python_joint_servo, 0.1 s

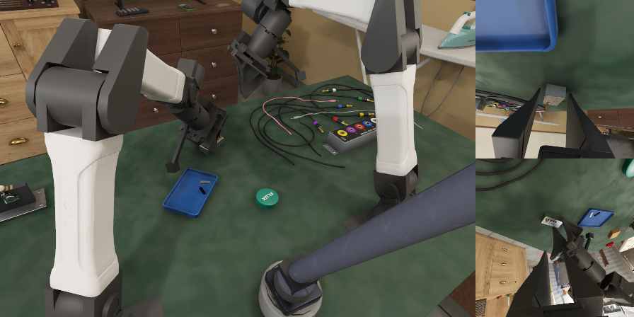R joints 17 26 67 73 56 -53, 436 -118 958, 3 59 -80, -96 23 13, 26. L joints 36 26 102 16 76 -18, 429 -4 818, 32 -53 -78, 86 51 0, 47. Camera -145 192 1307, 67 -35 -66, -42 -91 5
right.servo_j([0.292, 0.448, 1.167, 1.282, 0.978, -0.929])
right.gripper.move(0.026)
left.servo_j([0.631, 0.460, 1.773, 0.273, 1.327, -0.320])
left.gripper.move(0.047)

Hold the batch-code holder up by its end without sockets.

left.servo_j([0.631, 0.460, 1.778, 0.266, 1.326, -0.318])
left.gripper.move(0.020)
